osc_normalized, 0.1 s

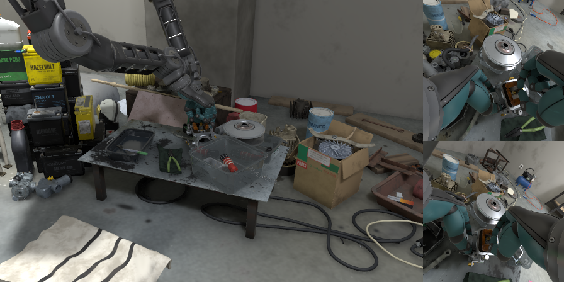R 485 21 99, 1 0 -100, 98 -21 1, 0, tips 17 37 106, 19 54 108, 6 44 66, -10 42 59. L 478 68 59, -28 -69 -66, -89 -8 45, 18, tips 15 -23 125, 15 -67 125, 7 -45 63, -10 -43 56. Base. Camera 459 -1126 639, 4 89 -46, 100 -4 2

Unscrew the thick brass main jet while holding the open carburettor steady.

[0.002, 0.001, 0.000, -0.006, -0.003, 0.215, 1.00, 0.000, 0.000, 0.000, 0.000, 0.000, 0.000, 0.000, 0.000, 0.000, 0.000, 0.000, 0.000, 0.000, 0.000, 0.000, 0.000, 0.000, 0.000, 0.94, 0.000, 0.000, 0.000, 0.000, 0.000, 0.000, 0.000, 0.000, 0.000, 0.000, 0.000, 0.000, 0.000, 0.000, 0.000]
